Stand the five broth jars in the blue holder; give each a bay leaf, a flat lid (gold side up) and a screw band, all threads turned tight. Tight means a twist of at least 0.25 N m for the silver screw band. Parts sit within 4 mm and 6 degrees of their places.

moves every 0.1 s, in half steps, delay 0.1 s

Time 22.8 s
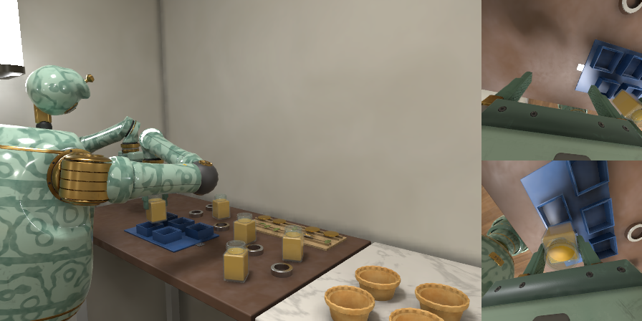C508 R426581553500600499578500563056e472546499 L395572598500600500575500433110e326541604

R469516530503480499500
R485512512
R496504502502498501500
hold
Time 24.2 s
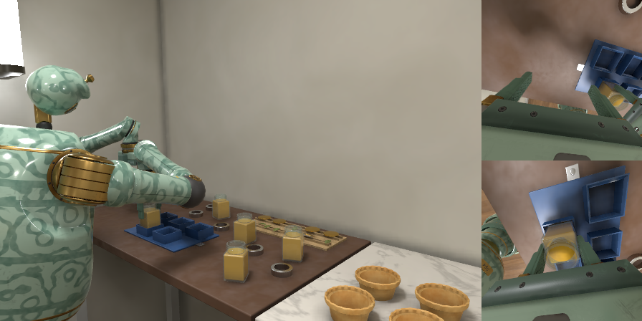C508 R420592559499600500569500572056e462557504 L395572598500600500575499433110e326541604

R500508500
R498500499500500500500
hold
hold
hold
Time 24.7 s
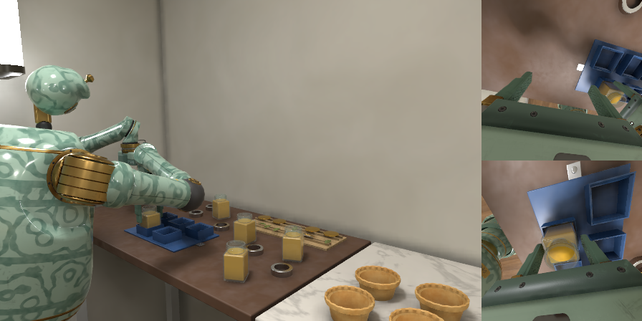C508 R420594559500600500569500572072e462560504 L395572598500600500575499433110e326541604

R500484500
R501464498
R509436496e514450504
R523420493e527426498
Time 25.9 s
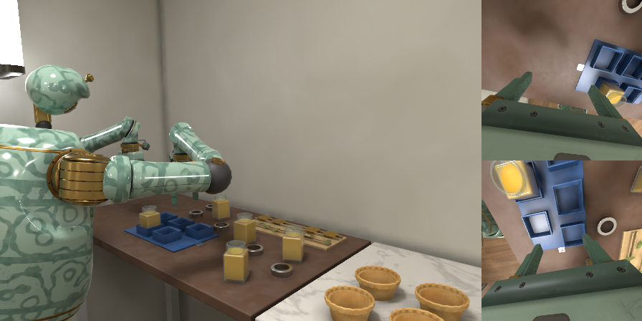C508 R455577549500600500566500575078e482543487 L395572598500600500575499433110e326541604

R605500471
R602500472501498498500
R602500472499496497500
R602502472
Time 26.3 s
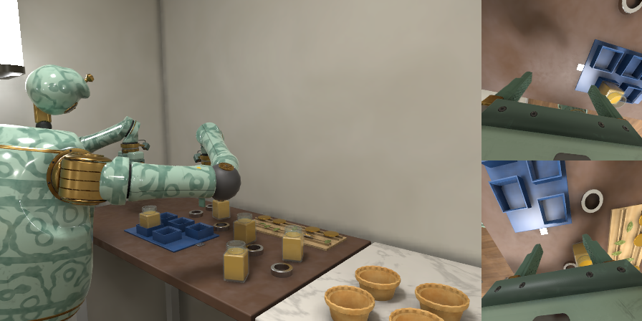C508 R478577543500600500565500576078e488545476 L395572598500600500575499433110e326541604

R600506472501498498500e514498466
R593510475501498498500e511500471
R565514482
R538518488500498500500
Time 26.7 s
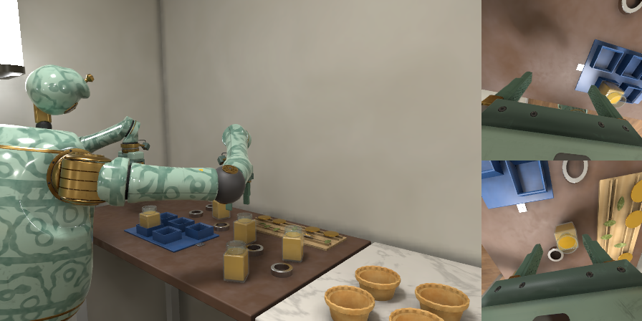C508 R499579537500600500563500578078e490545469 L395572598500600500575499433110e326541604

R517510496
hold
hold
hold
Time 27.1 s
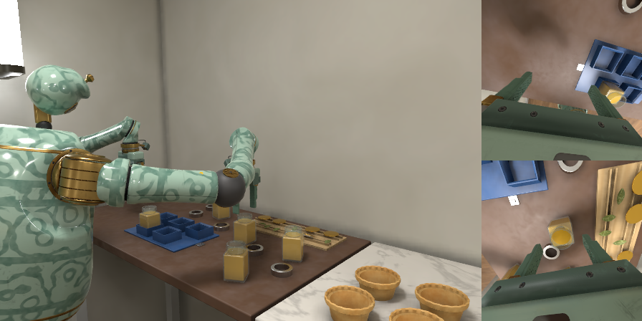C508 R502581536499600500562500578078e490547468 L395572598500600500575499433110e326541604

R498500499
R498502499
R498512499
R498526499
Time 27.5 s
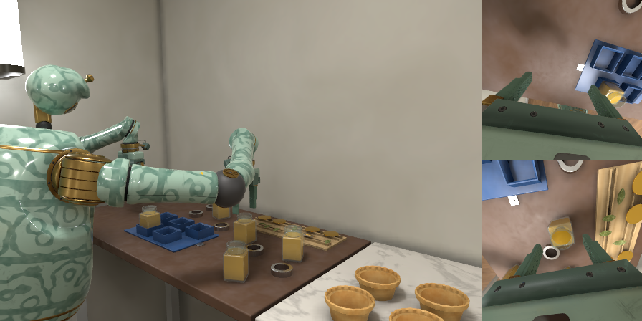C508 R502581536500600500562500578078e490547468 L395572598500600500575499433110e326541604

R498548499
R498562499
R498554499
R498536499
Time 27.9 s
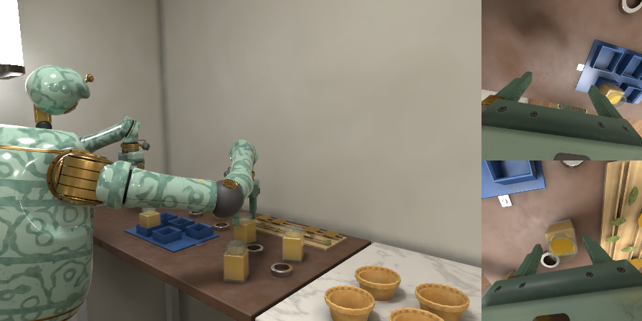C508 R502592536500600500562500578078e489553467 L395572598500600500575499433110e326541604

R498518499
hold
hold
R500498500501500498460
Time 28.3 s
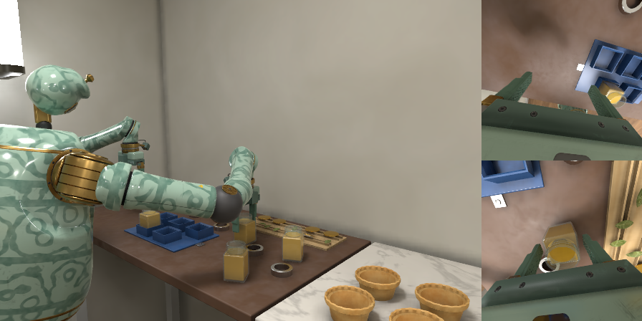C508 R502596536500600500562500578078e489557467 L395572598500600500575499433110e326541604

R500498500501500498460
R498498499500500500460
R499498497500500500490
R500498500500500500490
R500498500500500500490
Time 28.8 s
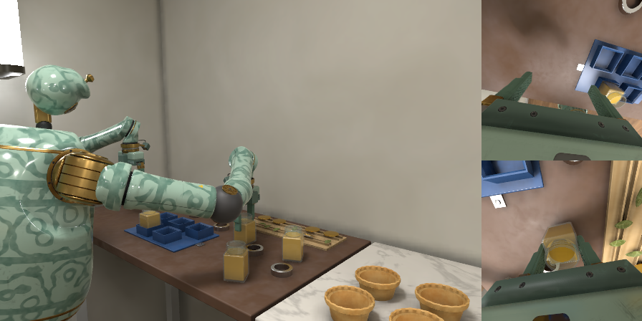C508 R502596536500600501562499578056e489557467 L395572598500600500575499433110e326541604

hold
hold
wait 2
R498484499
R492468502
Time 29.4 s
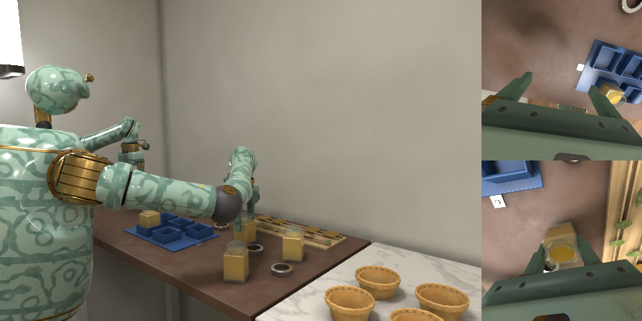C508 R502596536500600500562500578056e488557467 L395572598500600500575499433110e326541604

R473448514
R450438528500502500500
R429446538498504499500
R416464544500504500500
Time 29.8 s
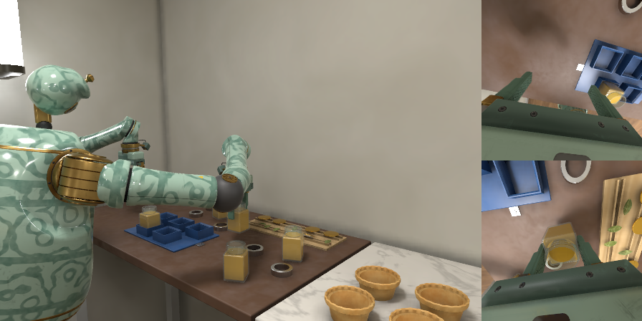C508 R495585541500600500563500577056e489551470 L395572598500600500575500433110e326541604

R410480546499504502500e480486551
R408488549499504502500
R408492549500504500500
R409492547502504501500
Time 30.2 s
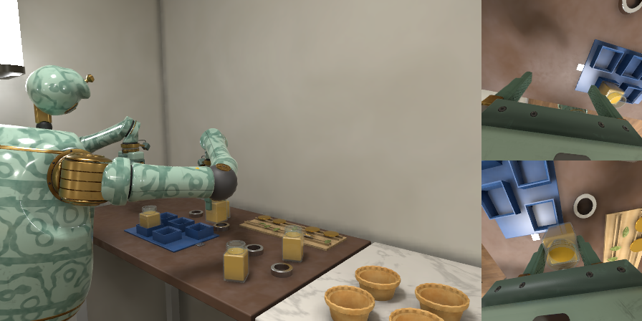C508 R476582551500600499566500575056e485546481 L395572598500600500575500433110e326541604

R407492548502504501500
R408494549500504500500
R412500547500504500500e452498558
R420504542502504501500
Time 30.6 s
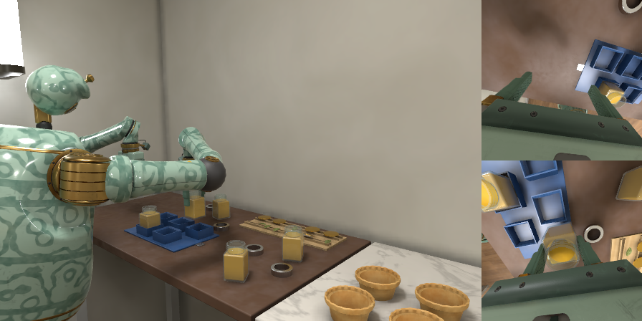C508 R456581562500600499568501573056e478543493 L395572598500600500575500433110e326541604

R442510530502504501500
R466512517
R486508508
hold
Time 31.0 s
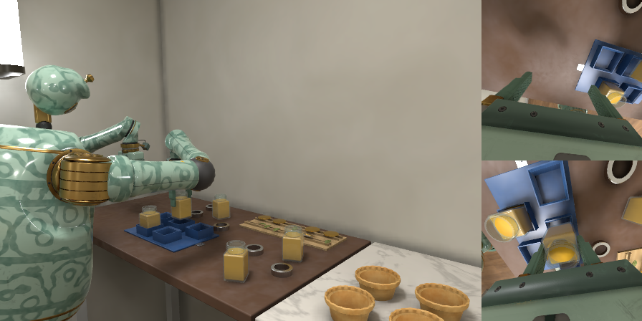C508 R446584568500600500570501572056e470544501 L395572598500600500575499433110e326541604

hold
R499496497
R499498497
R498506496
R497518498500498500500
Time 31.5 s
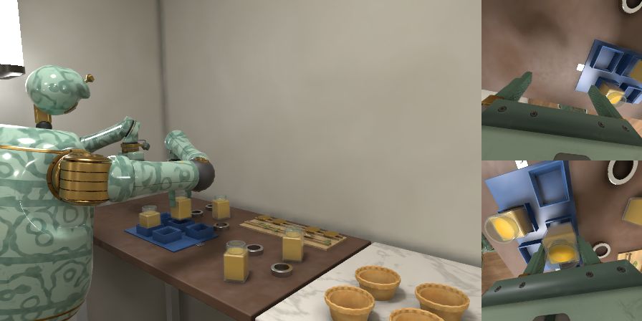C508 R446584568499600500569500572056e470544501 L395572598500600500575499433110e326541604

R497530498
R498536499
R499534497
R499528497500500500516
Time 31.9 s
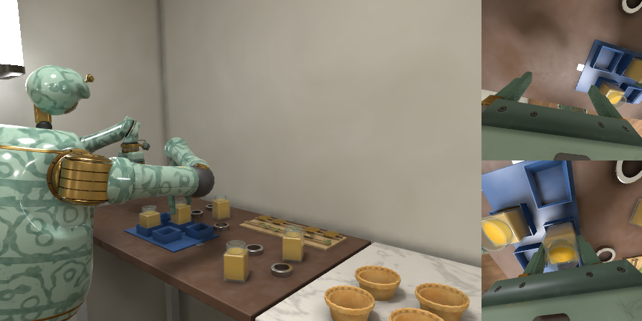C508 R445591568499600500569500573056e469549501 L395572598500600500575499433110e326541604

R498514499
hold
hold
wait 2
R499482497
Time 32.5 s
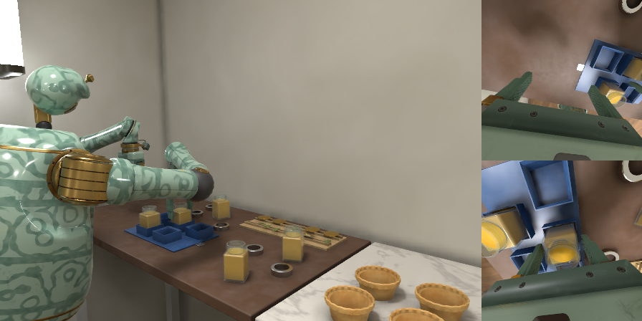C508 R445594568499600500569501572072e469552501 L395572598500600500575499433110e326541604

R499464497
R505436492
R511420479500498500500
R525430452500492500500e539462463
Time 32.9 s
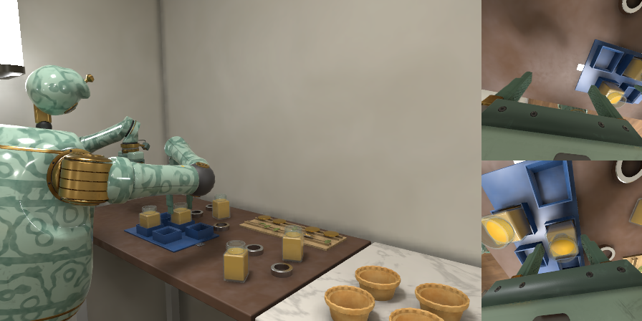C508 R445587567499600500569500572072e470546501 L395572598500600500575499433110e326541604

R539458426500488500506
R549482410500486500500
R552494405497486501500
R550500404497486501500
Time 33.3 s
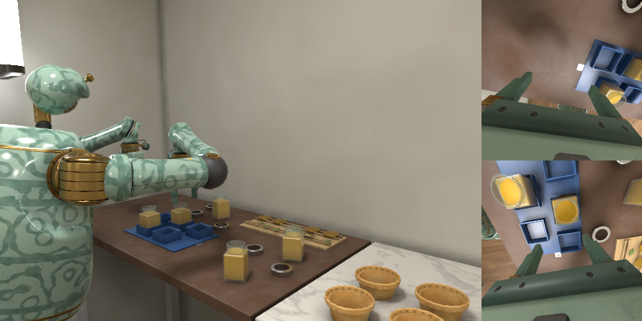C508 R453577553500600501563499578078e481541489 L395572598500600500575499433110e326541604

R550502404497484501500
R550502404497484501500e538512406
R550500404500486500500e531514401
R550500404500486500500e525510400
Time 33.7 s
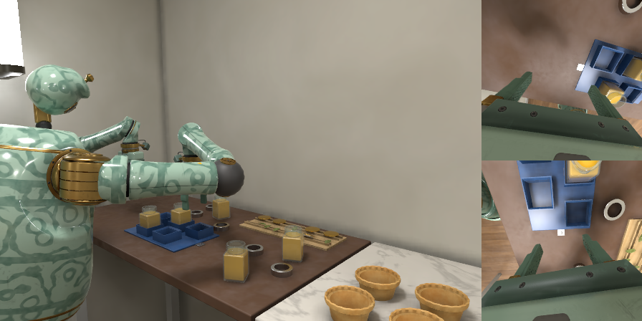C508 R464576533500600501554500584078e491542469 L395572598500600500575499433110e326541604

R551502402497486501500e518508396
R550502404497486501500e510506398
R551502402498486499500e503504393
R551502402498484499500e495504391
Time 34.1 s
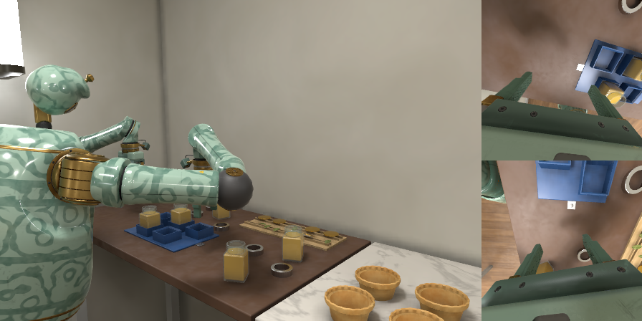C508 R474577513500600501546499589078e494544447 L395572598500600500575499433110e326541604

R551500402498484499500e487500393
R551500402497486501500
R551504402497486501500
R550508409500486500500
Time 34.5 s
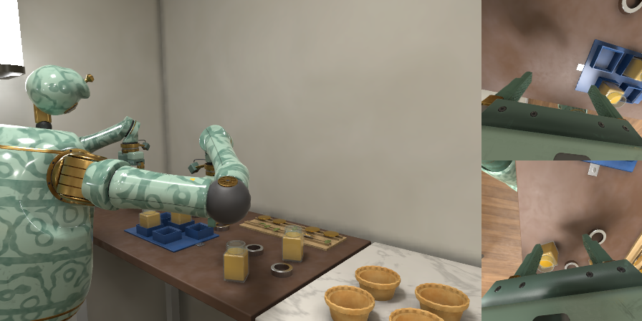C508 R485577493500600501535499594078e492544424 L395572598500600500575499433110e326541604

R546512415500486500500
R532516437498490499500
R520516461
R508510484
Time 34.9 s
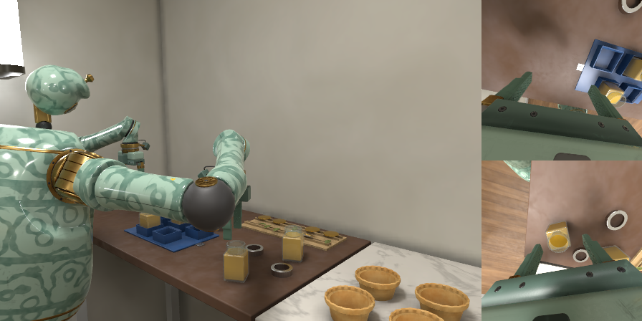C508 R494579475500600500526500596078e484540405 L395572598500600500575499433110e326541604

R503504495
hold
hold
R500512500
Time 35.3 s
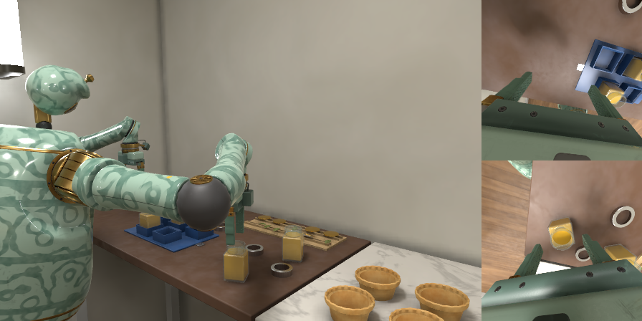C508 R495581473500600500526500597078e483539403 L395572598500600500575499433110e326541604

R500528500
R498548499500498500500
R498562499
R498556499
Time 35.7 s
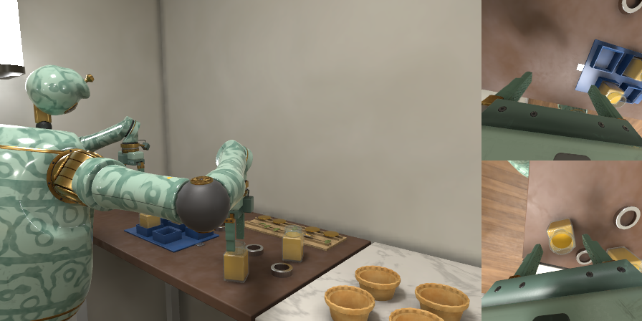C508 R495586473500600500526500597078e483540403 L395572598500600500575499433110e326541604

R500538500
R500516500
hold
hold
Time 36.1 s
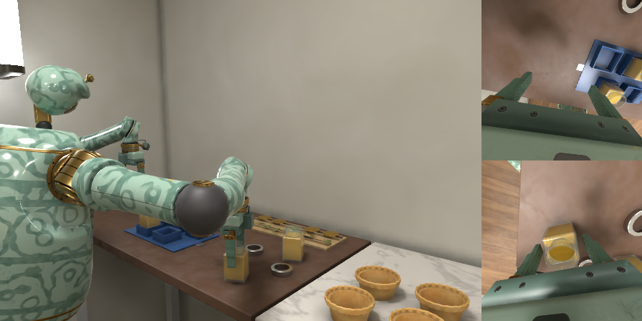C508 R496595473500600500525500597078e483541402 L395572598500600500575499433110e326541604

R498500499500500500460
R498500499500500500460
R500500500500500500460
R500498500500500500490
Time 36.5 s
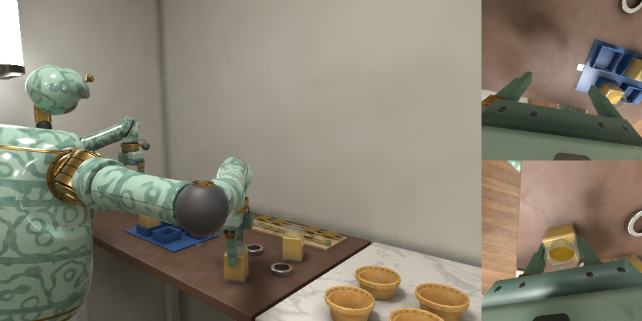C508 R495595473500600500525500597056e482541402 L395572598500600500575499433110e326541604

R500498500500500500490
R500498500501500498490
hold
hold
hold
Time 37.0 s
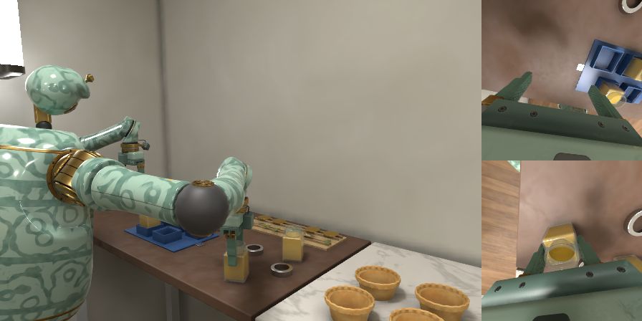C508 R495595473500600500525500597056e482541402 L395572598500600500575499433110e326541604

hold
R493486507500502500500
R483474520500504500500
R461468544500510500500
R440466566500514500500
